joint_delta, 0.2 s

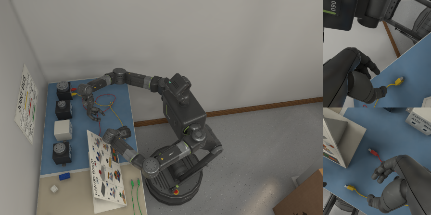R joints 90 45 -66 77 -79 105 -126, 485 -230 194, -63 42 -65, 70 -5 -71, 32, tips 15 23 124, 24 70 125, 6 70 125, -10 41 66, -21 39 60. L joints 92 13 -85 79 -49 88 54, 390 -74 127, 1 -50 -87, 100 -5 4, 16, tips 15 -25 125, 15 -68 126, 7 -44 74, -10 -40 66, -21 -39 60. Torso joints 275. Base. Camera 606 848 1652, -28 -54 -79, -90 43 3

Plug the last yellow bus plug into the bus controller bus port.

R500500500500500500500501t500500500m500500500r500500500l500500499 L466475481494476462496499t500500500i500500500m500500500r500500500l500500499 B500500500
